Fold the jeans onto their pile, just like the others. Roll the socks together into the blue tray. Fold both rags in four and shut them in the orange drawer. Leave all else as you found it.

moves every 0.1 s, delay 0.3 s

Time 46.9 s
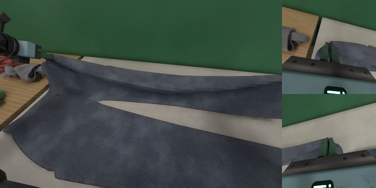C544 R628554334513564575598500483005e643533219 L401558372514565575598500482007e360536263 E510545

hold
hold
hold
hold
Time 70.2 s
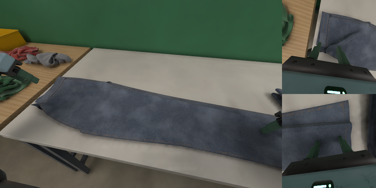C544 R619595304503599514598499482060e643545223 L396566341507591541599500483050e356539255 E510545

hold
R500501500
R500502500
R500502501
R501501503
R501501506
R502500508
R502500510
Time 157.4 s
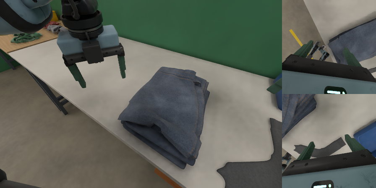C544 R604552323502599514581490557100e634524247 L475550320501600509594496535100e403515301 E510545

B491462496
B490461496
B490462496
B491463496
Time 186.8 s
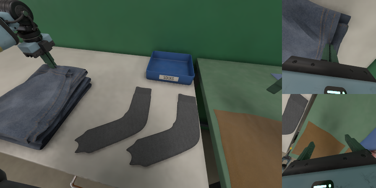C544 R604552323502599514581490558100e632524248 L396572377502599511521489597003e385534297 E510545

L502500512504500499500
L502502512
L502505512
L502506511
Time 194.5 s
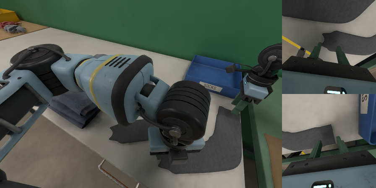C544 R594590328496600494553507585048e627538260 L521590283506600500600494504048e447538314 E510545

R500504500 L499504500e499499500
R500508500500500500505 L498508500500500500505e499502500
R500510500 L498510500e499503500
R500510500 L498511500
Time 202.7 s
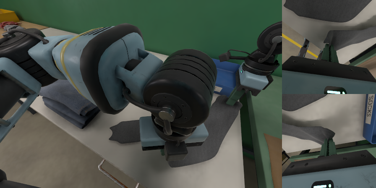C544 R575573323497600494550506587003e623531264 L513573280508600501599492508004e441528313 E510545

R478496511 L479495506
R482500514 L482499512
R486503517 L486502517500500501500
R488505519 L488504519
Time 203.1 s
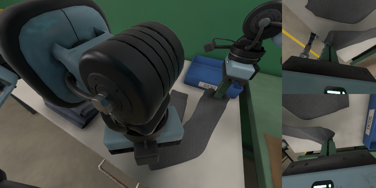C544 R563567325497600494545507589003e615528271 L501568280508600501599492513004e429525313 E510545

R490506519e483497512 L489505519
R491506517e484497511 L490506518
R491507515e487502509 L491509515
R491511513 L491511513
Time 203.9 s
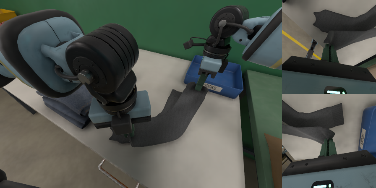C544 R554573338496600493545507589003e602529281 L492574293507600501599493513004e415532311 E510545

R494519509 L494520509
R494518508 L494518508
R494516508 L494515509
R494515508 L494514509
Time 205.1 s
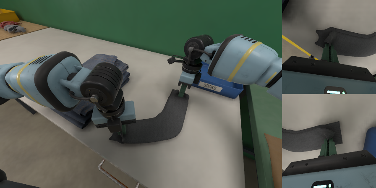C544 R546593349497600494545507589003e590539287 L484594304507600501599493513004e404545308 E510545

hold
hold
R502500504501500500514 L495499500500500500515
R504500508502500499521 L491499499500500500521e490496496
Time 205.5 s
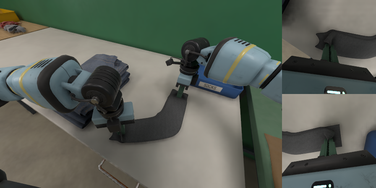C544 R545595350497600494545506589003e589540288 L483595305507600501599493513004e403546307 E510545

R505499510503501498500 L489500499
R504499509503501498513 L490500498500500500513
R504499508503501498500 L491500498
R503499506503500498513 L493500499500500500512
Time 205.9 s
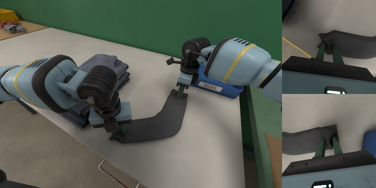C544 R547595353498600497546504589024e588540288 L480595305507600501599493513025e400545306 E510545

R503499505503500499500 L495500500
R502498503503501499500 L497499500
R502491501502501499500 L499493499
R502483500 L500485500
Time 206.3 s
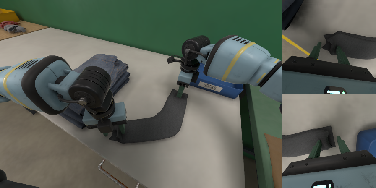C544 R548594356501600501546499589050e587539288 L477595304507600501599493513050e397545304 E510545

R502474499 L500476500
R503469499 L500470500
R504468498 L500468500
R505472497500501500500 L499469501
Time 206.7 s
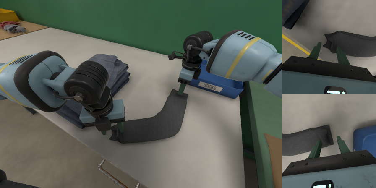C544 R549588356502600503547497588050e588536288 L477589304507600501599493513050e397542304 E510545

R506478495500505500500 L498473502500502501500e499482499
R507483493501510500500 L496477503501504501500
R507485489501513500500 L492480505501505501500
R507486484501514500500 L488481508501505501500
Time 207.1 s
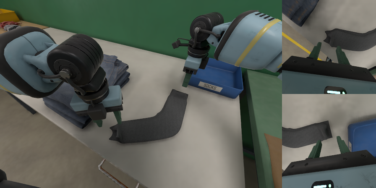C544 R551576354502600503550496587050e590530287 L476576304507600501599493512050e397535304 E510545

R508486479501513500500 L484480511502505501500
R510487475501513501500 L480481513502505501500
R511488471501513501500 L476482515502505501500
R511489467500514500500 L473482517501505501500
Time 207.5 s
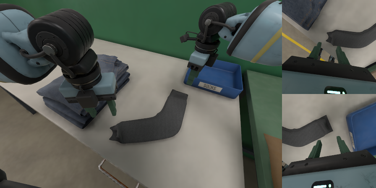C544 R554570348502600505566494575050e598527282 L471568307506600503600494504050e394531302 E510545

R511490463500514500500e528492478 L469483518501505501500
R512491460501513500500e529492475 L467484520502505501500
R514493457501513500500e529496474 L465486522502505501500
R514494454500513501500e529497471 L462486524502505501500e481494482
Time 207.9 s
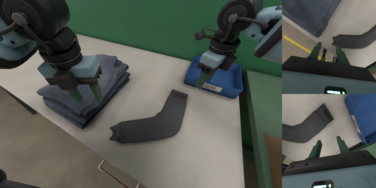C544 R559565334503600506580494560050e610524274 L460560314505600505600495497050e386530297 E510545

R515496452500513501500e529497468 L460488525502505501500e481492480
R515497453500512500500 L461490523501505501500e484496483
R509498470500508500500 L475493515501503501500e492501492
R503500489 L491498506e498501498
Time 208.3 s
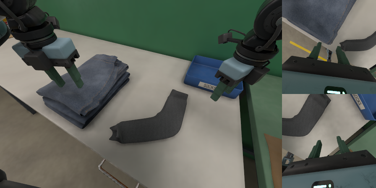C544 R565563315504600508590493544050e623522262 L444554324505600507599496489050e378528289 E510545

hold
hold
hold
hold
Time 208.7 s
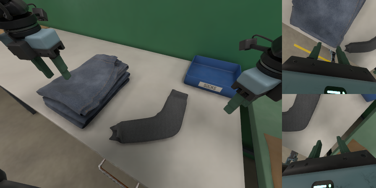C544 R568562307504600508593493537050e627522256 L437552328504600508599497486050e376528287 E510545

B500501499
B500504498
B500508495
L499500500 B501512492
B501517490
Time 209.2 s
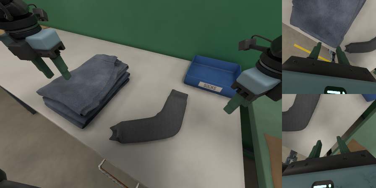C544 R568562307504600508593493537050e626522256 L437552328504600508599497486050e375528287 E510545

B501521488
B501524486
B502527483
B502530481
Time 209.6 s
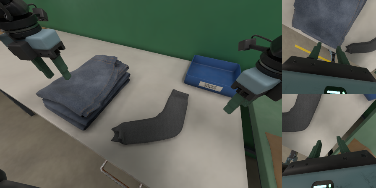C544 R568562307504600508593493537050e625522256 L437552328504600508599497486050e375528288 E510545

B502533480
B502535479
B502536478
B502538477
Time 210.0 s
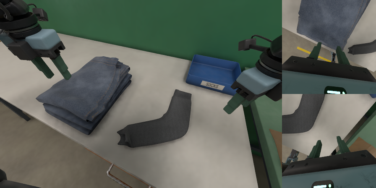C544 R568562307504600508593493537050e625522256 L437552328504600508599497486050e374528288 E510545

B503538477
B503539476
B502538477
B502538477
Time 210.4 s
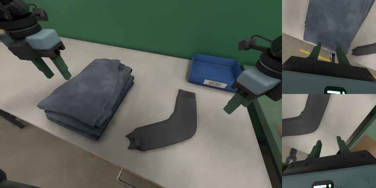C544 R568562307504600508593493537050e625522256 L437552328504600508599497486050e374528288 E510545

B502536478
B502534479
B502532480
B502530481
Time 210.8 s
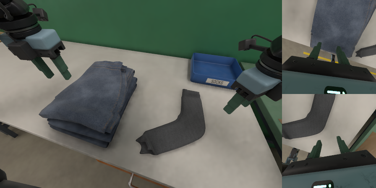C544 R568562307504600508593493537050e625522256 L438552328504600508599497486050e375528288 E510545

B502527483
B501524486
B501520488
B501516490
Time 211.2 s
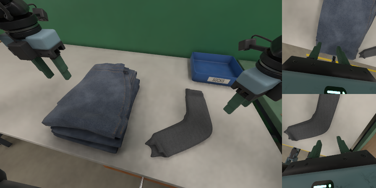C544 R568562307504600508593493537050e626522256 L438552328504600508599497486050e375528288 E510545

B501512493
B500508496
B500504498
hold
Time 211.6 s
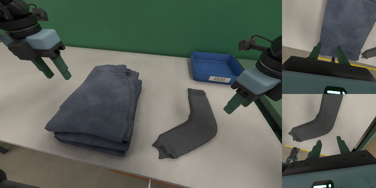C544 R568562307504600508593493537050e626522256 L438552328504600508599497486050e376528287 E510545

hold
hold
hold
R478500492500500499500
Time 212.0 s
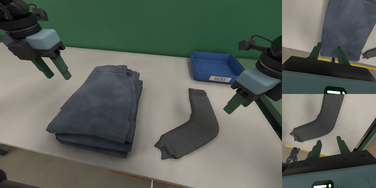C544 R568562307504600508593493537050e627522256 L438552328504600508599497486050e376528287 E510545

R457500484500499499504
R448500482499499498500
R451501483499499498500e470486526
R455502484
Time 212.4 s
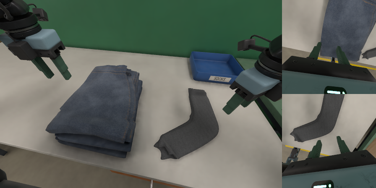C544 R562563305505600508592492537050e622520261 L437552328504600508599497486050e375528287 E510545

R458502484499499499500
R461502486499499499500
R464503488499499498500
R469504489
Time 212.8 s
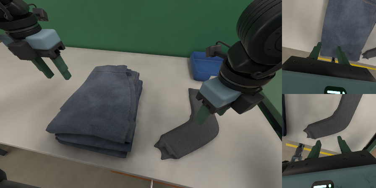C544 R542563297507599507592490538054e610515271 L438552328504600508599497486050e376528287 E510545

R474504490500499499500
R479505492500499499500
R483505493499499499505
R488506495499499499500e486497505
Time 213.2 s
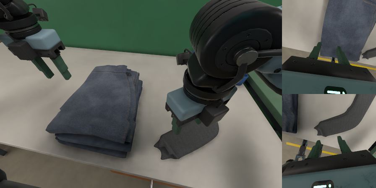C544 R527565292510599507591488540054e598513278 L438552328504600508599497486050e376528287 E510545

R493507497499499498500
R497511499500499499497
R499517500
R500526500
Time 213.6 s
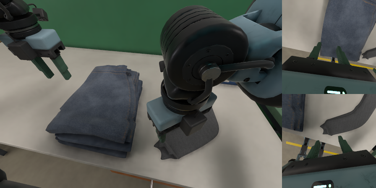C544 R521567289512599506590486541059e591512281 L438552328504600508599497486050e376528287 E510545

R500532500
R500536499
R500536499500500500500
R500524499
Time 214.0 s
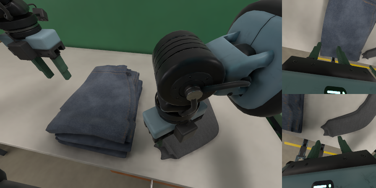C544 R520576289513599506590486542056e591517283 L438552328504600508599497486050e376528287 E510545

R500508500
hold
hold
hold
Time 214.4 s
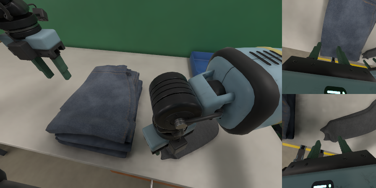C544 R520588289513599506590486542056e590523285 L438552328504600508599497486050e376528287 E510545

R501506501
R502513501500500500504
R502516501e501505501
R502516501
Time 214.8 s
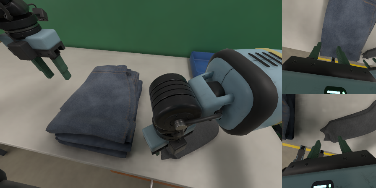C544 R520589290513599506590486542056e590523285 L438552328504600508599497486050e376528287 E510545

R502515501
R502514501
R501509501
hold
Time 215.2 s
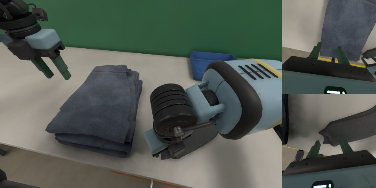C544 R521595290513599506590486542060e590526286 L438552328504600508599497486050e376528287 E510545

R500501500500500500503
R500501500500500500503
R499501500500500500497
hold
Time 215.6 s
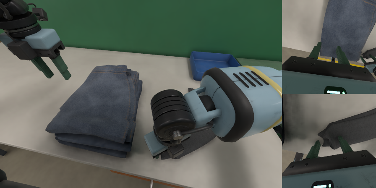C544 R521597290512599506590486542063e591528286 L438552328504600508599497486050e376528287 E510545

hold
R501500500500500500497
R502500501
R504500502500500499497
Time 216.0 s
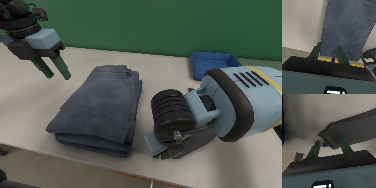C544 R521597290512599506590486542060e591528286 L438552328504600508599497486050e376528287 E510545

R504500502
R504500501500500500497
R503500501
R503499501500500500497
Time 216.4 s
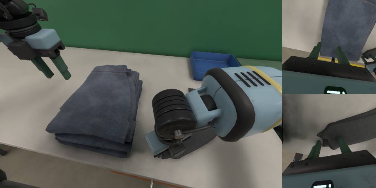C544 R523597291513599506590486542054e591528286 L438552328504600508599497486050e376528287 E510545

R503499502
R503500502500500500497
R503500501
R503500501500500500497
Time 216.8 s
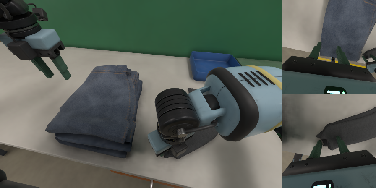C544 R524597292513599506590486542048e593528285 L438552328504600508599497486050e376528287 E510545

R503499502
R503499502500500500497
R503500501
R503500501500500500497
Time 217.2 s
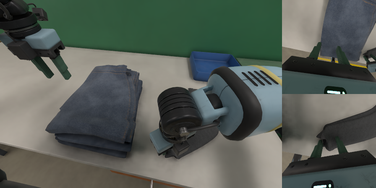C544 R525597292513599506590486542042e594528284 L438552328504600508599497486050e376528287 E510545

R503500501
R502500501500500500497
hold
R500500500500500500497
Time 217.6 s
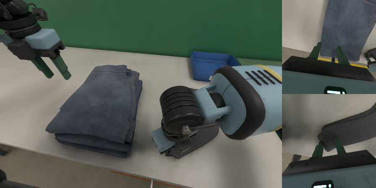C544 R527597293513599506590486542036e596528284 L438552328504600508599497486050e376528287 E510545

hold
R500500500500500500497
hold
R500500500500500500497
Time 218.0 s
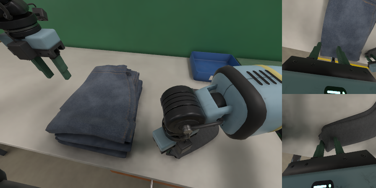C544 R527597293513599506590486542030e596528284 L438552328504600508599497486050e376528287 E510545

hold
R500500500500500500497
hold
R500500500500500500497
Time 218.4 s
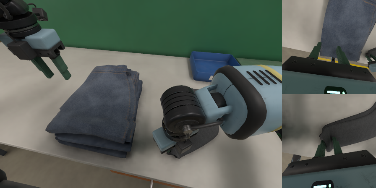C544 R527597293513599506590486542024e596528284 L438552328504600508599497486050e376528287 E510545

hold
R500500500500500500497
hold
R500500500500500500497
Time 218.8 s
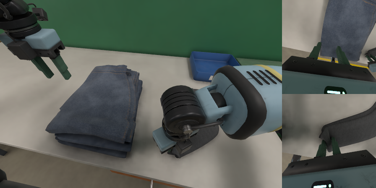C544 R527597293513599506590486542018e596528284 L438552328504600508599497486050e376528287 E510545

hold
R500500500500500500497
hold
R500500500500500500497
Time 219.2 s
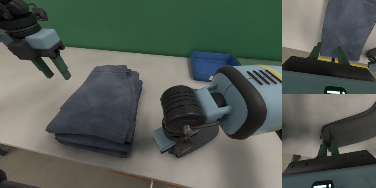C544 R527597293513599506590486542012e596528284 L438552328504600508599497486050e376528287 E510545

hold
hold
hold
hold
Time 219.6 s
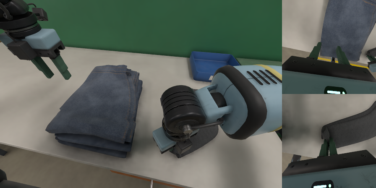C544 R527597293513599506590486542005e596528284 L438552328504600508599497486050e376528287 E510545

R502495501497500506500
R503490502495500512500
R505489502494500514500
R505491502494500514500
R505493503493501515500
R507496503493500515500
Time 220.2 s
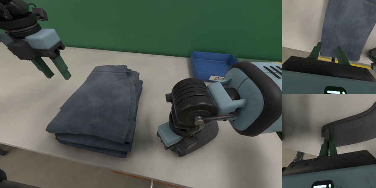C544 R528594293499600500591501542005e604530280 L437552328504600508599497486050e376528287 E510545

R508497504493500515500
R509499505493501516500
R510500505493501516500
R511500505493500516500
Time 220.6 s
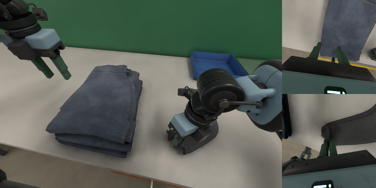C544 R531591295478597490588525541005e615536272 L438552328504600508599497486050e376528287 E510545

R511500505493500516500
R510501504492500516500e513515484
R508501504492500516500
R506502503493500516500
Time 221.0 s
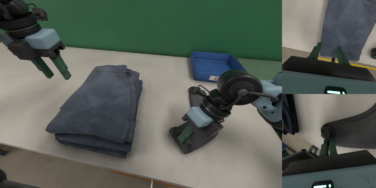C544 R535591297455587480579549537005e624544264 L438552328504600508599497486050e376528287 E510545

R505503502493501516500
R504503502493501515500
R502502501496500510500
hold
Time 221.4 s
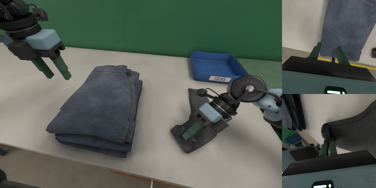C544 R538592298436571471565570530005e627551258 L438552328504600508599497486050e376528287 E510545

hold
hold
hold
R501500500500500500514
R501500500500500500504
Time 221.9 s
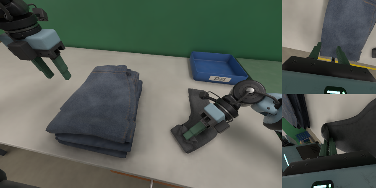C544 R538592298430564468558577527005e628554257 L438552328504600508599497486050e376528287 E510545

hold
hold
R502500501500500499510
R510499504501500496500
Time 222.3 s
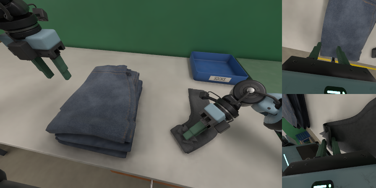C544 R539592298430564468558577527009e628554257 L438552328504600508599497486050e376528287 E510545

R517497508503500493504
R520494509504500492500
R519491508504500491507
R512489506505500489500
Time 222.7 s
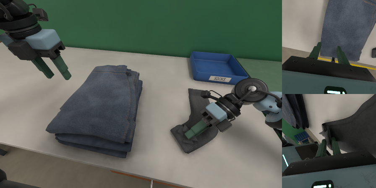C544 R543592300434569470562573529020e628552257 L438552328504600508599497486050e376528287 E510545

R503486502506499487507
R497484499506499486500
R496483499506500486506
R496486498506500486500e492477510
